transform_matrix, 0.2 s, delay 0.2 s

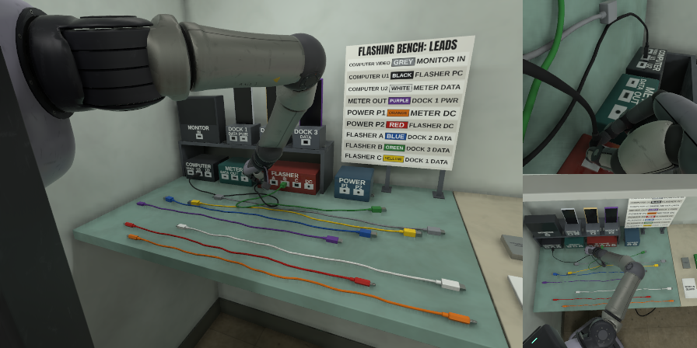R 542 -386 37, 53 -41 -74, 61 79 -1, 0, tips 14 31 105, 13 50 106, 5 38 53, -8 36 47. Base. Camera -330 -268 362, 94 -13 -33, -16 -99 -5
matrix: -0.592 0.608 0.528 0.542 0.448 0.794 -0.412 -0.386 -0.670 -0.007 -0.743 0.037; gripper: 0.000; thumb: 0.014 0.031 0.105; index: 0.013 0.050 0.106; middle: 0.005 0.038 0.053; ring: -0.008 0.036 0.047
base: 0.000 0.000 0.000

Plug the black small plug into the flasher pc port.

matrix: -0.589 0.612 0.528 0.547 0.450 0.791 -0.415 -0.392 -0.672 -0.007 -0.741 0.035; thumb: 0.017 0.062 0.089; index: 0.019 0.020 0.089; middle: 0.005 0.038 0.054
